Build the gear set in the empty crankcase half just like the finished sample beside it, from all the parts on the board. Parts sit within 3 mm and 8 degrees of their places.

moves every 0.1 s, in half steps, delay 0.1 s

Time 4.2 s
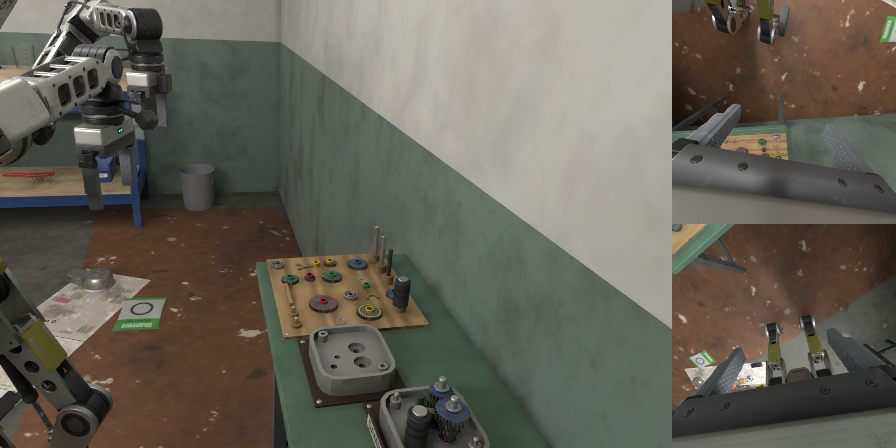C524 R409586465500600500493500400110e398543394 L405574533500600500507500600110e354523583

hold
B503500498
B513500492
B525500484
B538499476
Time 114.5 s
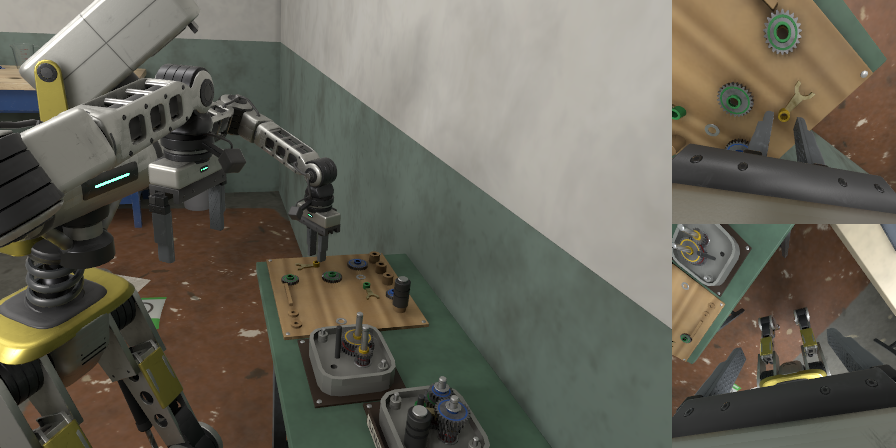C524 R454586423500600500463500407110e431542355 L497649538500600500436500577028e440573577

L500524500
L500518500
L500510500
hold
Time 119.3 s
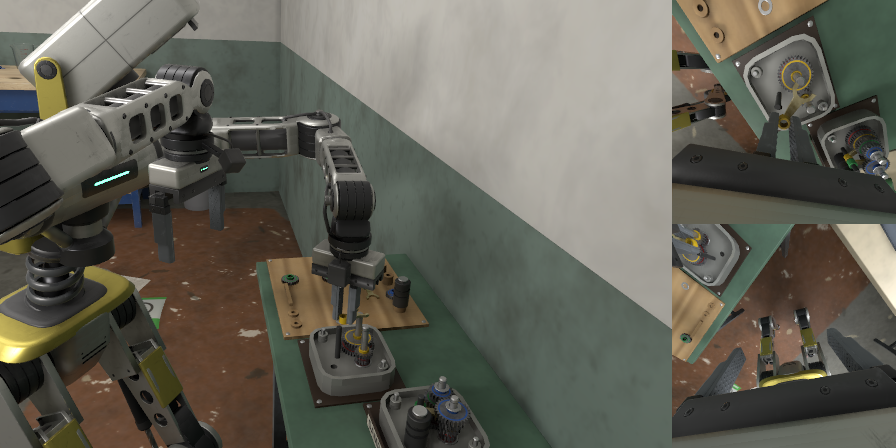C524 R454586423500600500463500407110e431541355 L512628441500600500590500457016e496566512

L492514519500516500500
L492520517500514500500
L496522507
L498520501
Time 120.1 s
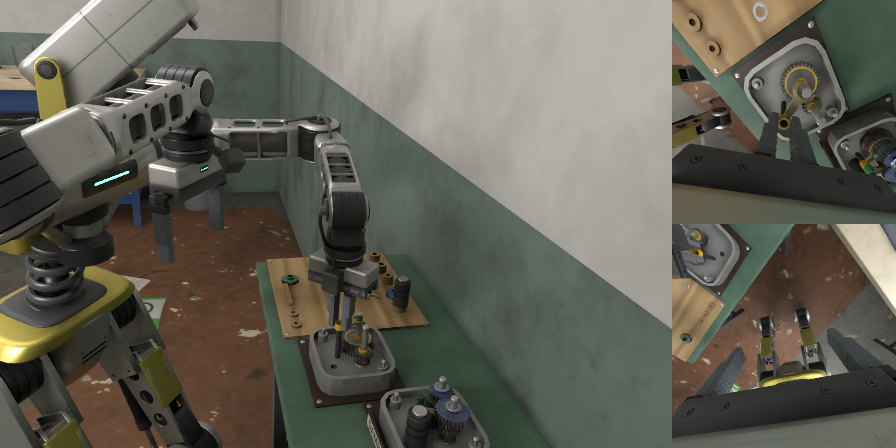C524 R454586423500600500463500407110e431541355 L510634444500600500586499449016e496569515

L500500500
L500502500
L500518500
L500536500
L500544500
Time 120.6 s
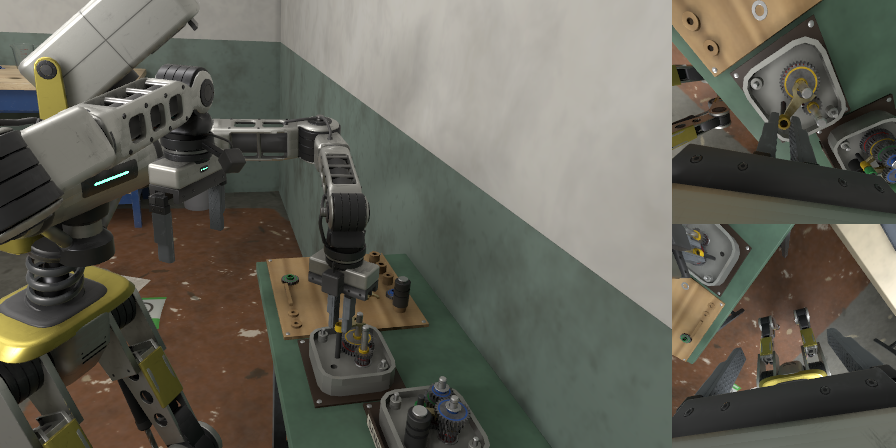C524 R454586423500600500463500407110e431541355 L510635444501600500586499449016e496570514

L500540500
L500524500
L500508500
hold
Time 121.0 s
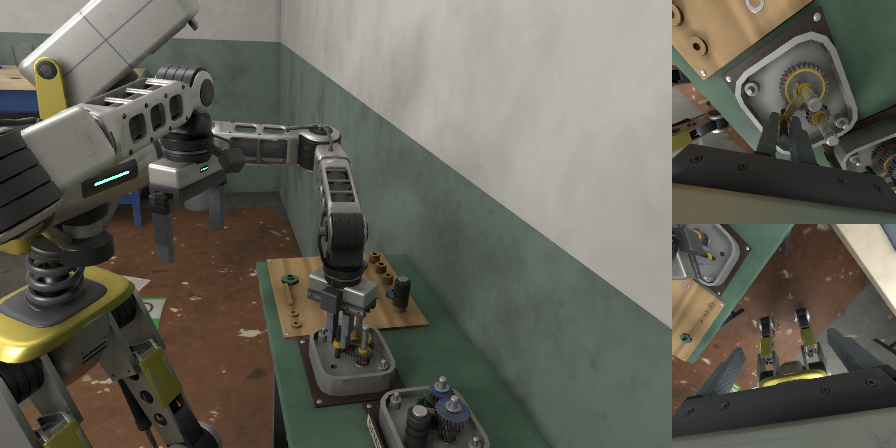C524 R454586423500600500463500407110e431541355 L510643444501600500586499449016e496573514

hold
L500500500500500502511
hold
hold
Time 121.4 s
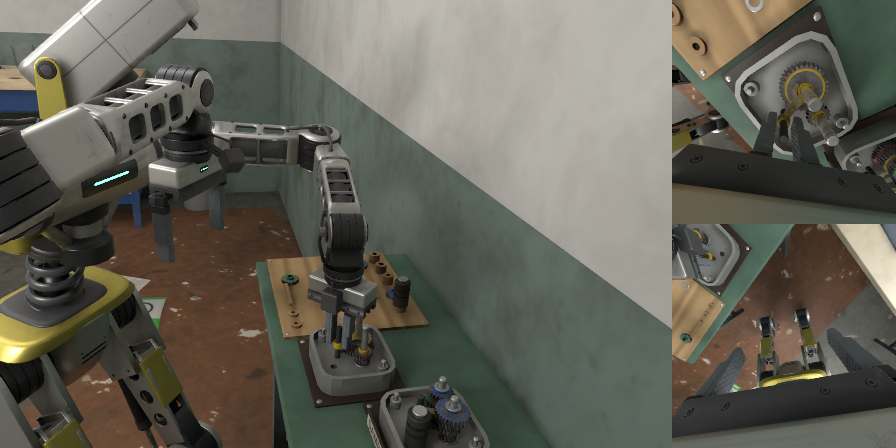C524 R454586423500600500463500407110e431541355 L510643444500600500586500449027e496573514

hold
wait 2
L500476500
L500450500
L500426502
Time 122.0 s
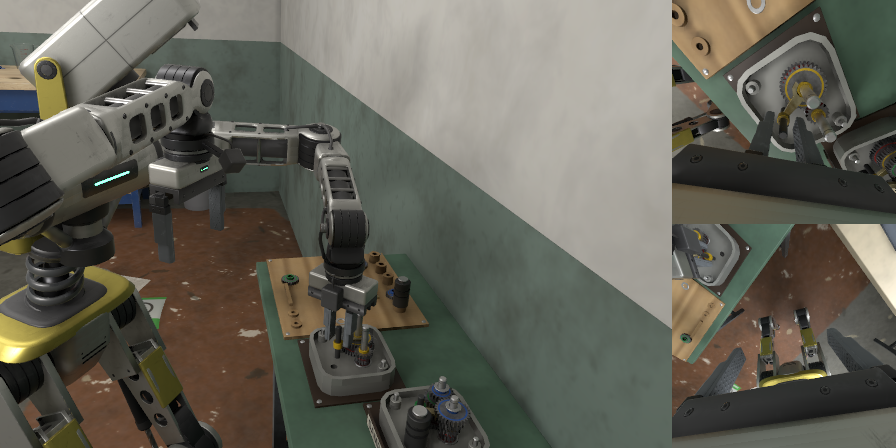C524 R454586423500600500463500407110e431541355 L510641444500600500586500449027e496573514

L497416505500502500500
L494414519500520500500
L488420536500538500500e490456535
L479440557500552500500e484470558
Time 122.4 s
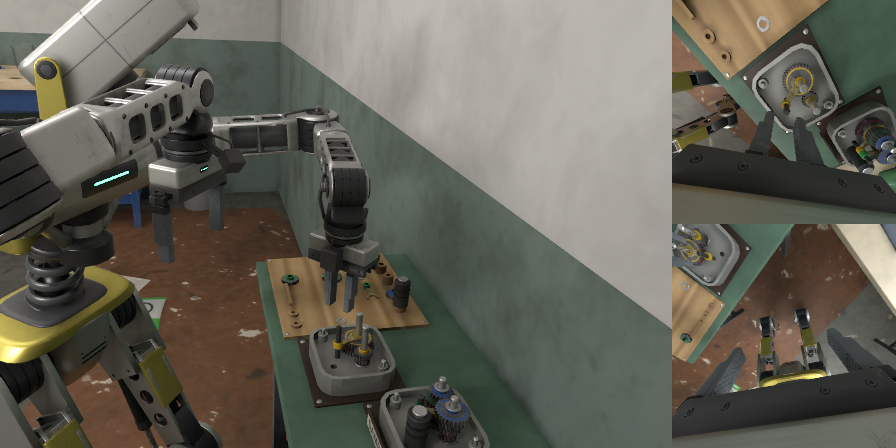C524 R454586422500600500463500407110e431541355 L509622447500600499581500441027e496565517

L473460572500558500500e479486571
L471484582502566500500
L470502583502574500500
L468516583500582500500
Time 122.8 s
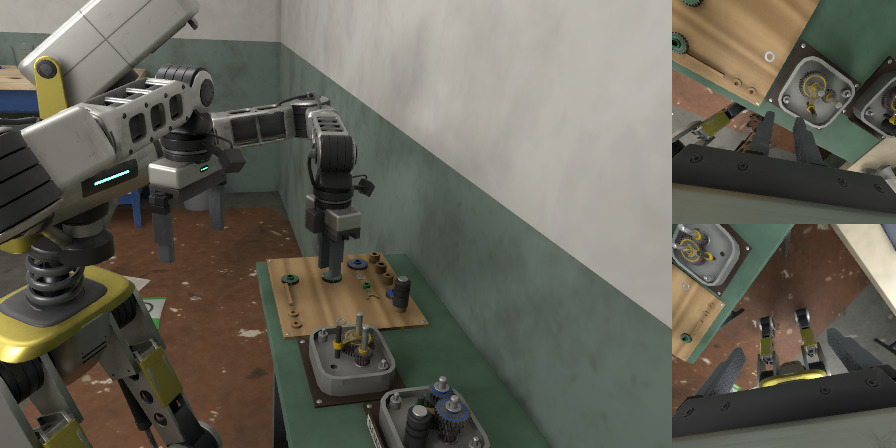C524 R454586423500600500463500407110e431541355 L504615462500600500547500411027e491561531

L468524583500586500500
L471530582500592500500
L471536580502594500500
L472540578502594500500
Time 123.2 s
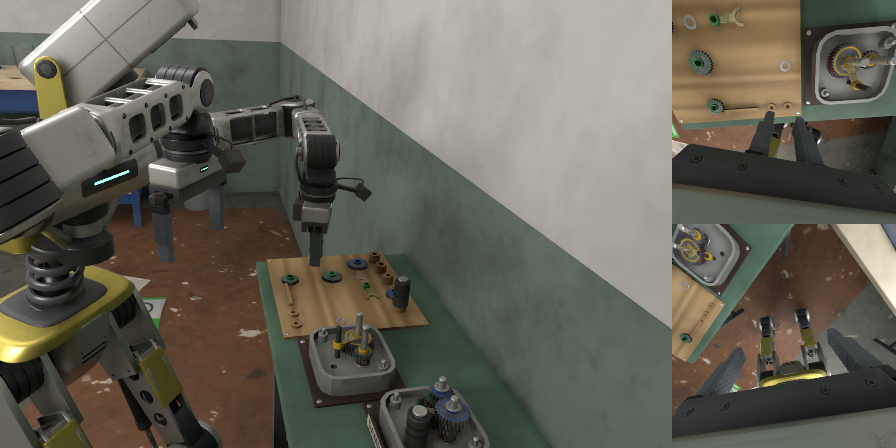C524 R454586423500600500463500407110e431541355 L497621480501600499484499401027e482566549

L470542575502592500500
L471544573500586500500
L473548574500578500500
L473550574500570500500
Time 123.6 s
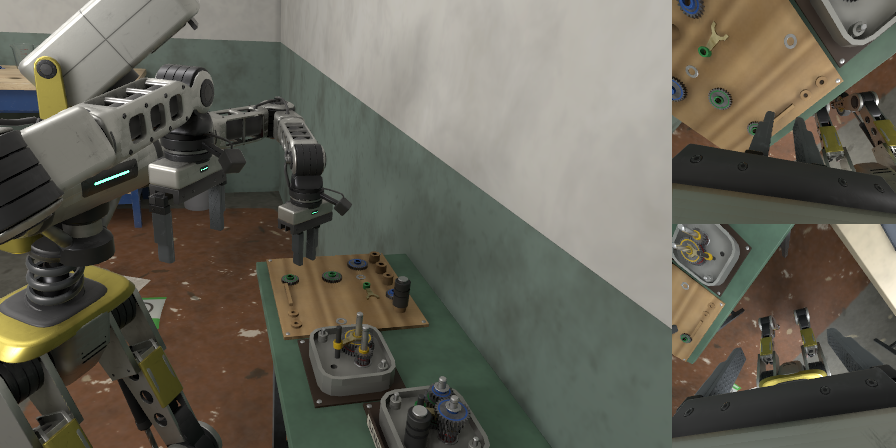C524 R454586423500600500463500407110e431541355 L491630496501600500428500431027e469570563

L473550572500562500500
L476552568500556500500
L477554564502548500500
L479550555502530500500
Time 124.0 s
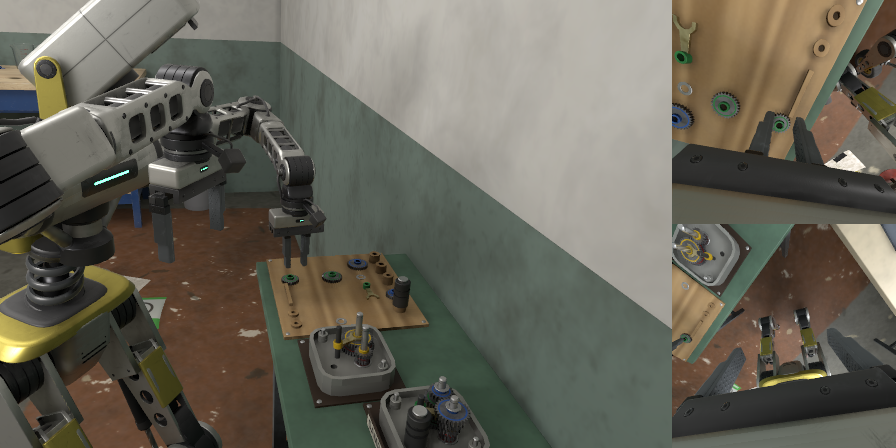C524 R454586423500600500463500407110e431541355 L486640509501600499407500464027e453572573

L485542540500512500500e462502512
L493526521e480504506
Le494502501
hold
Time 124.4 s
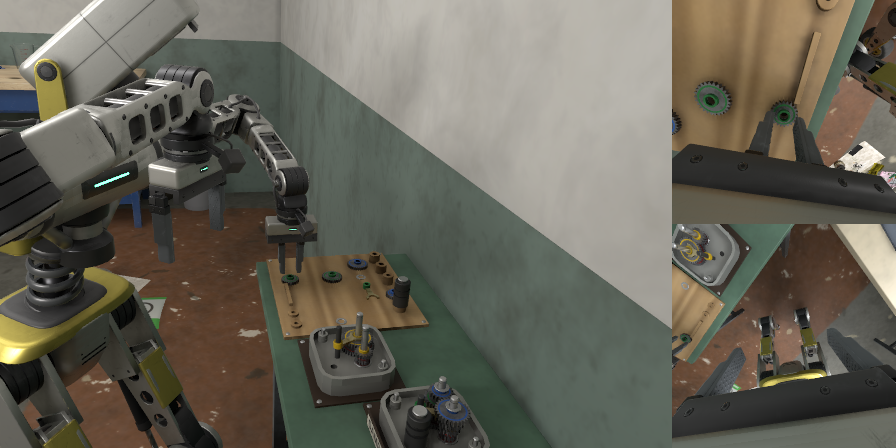C524 R454586423500600500463500407110e431542355 L483649518500600500403500477027e445572576

hold
L500500500
hold
L500504500
L500514500
L500520498
